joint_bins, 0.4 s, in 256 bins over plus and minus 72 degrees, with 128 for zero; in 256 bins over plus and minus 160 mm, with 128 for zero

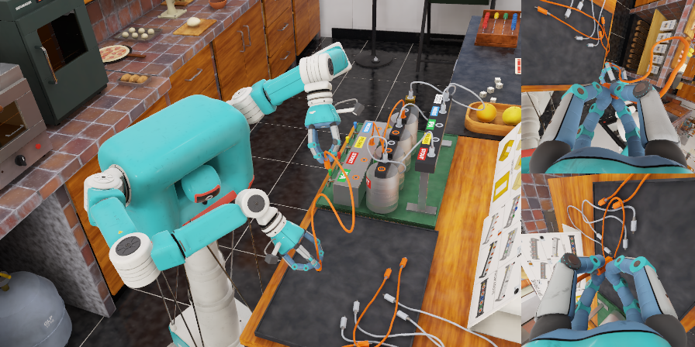R joints 87 40 -65 97 -120 72 99, 581 -46 204, 62 26 -74, -76 42 -49, 5, tips 0 -14 121, 5 0 116, 0 4 116, -13 0 121. L joints 114 56 -69 89 -74 75 56, 516 93 408, 44 -41 -80, 87 -2 49, 2, tips 0 12 121, 6 0 118, 0 -3 118, -14 0 123. Torso joints 451. Base. Camera 1183 -695 1138, -61 53 -59, 71 70 -11

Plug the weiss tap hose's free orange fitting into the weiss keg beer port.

144 128 135 102 144 145 122 0 128 128 128 128 128 128 128 128 128 128 128 128 122 129 122 134 121 128 130 0 128 128 128 128 128 128 128 128 128 128 128 128 128 128 128 128
